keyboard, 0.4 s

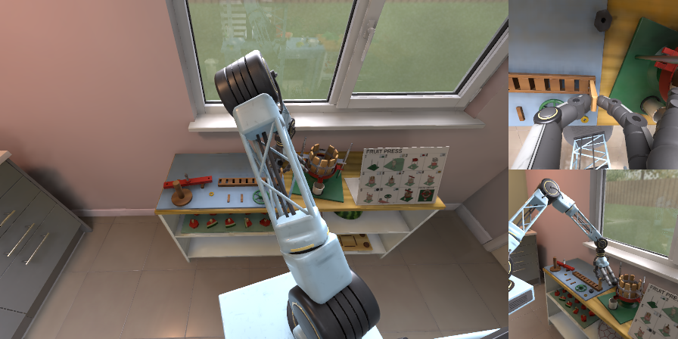R 144 799 759, 6 100 0, 100 -6 2, 6, tips 0 -15 176, 30 124 158, 0 15 179, -30 125 157. Camera 919, 0 72 69, 100 0 0

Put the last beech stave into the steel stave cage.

> r12 x6 thumb 0 10 -5 index 0 -10 8 middle 0 -16 -8 ring 0 -11 9
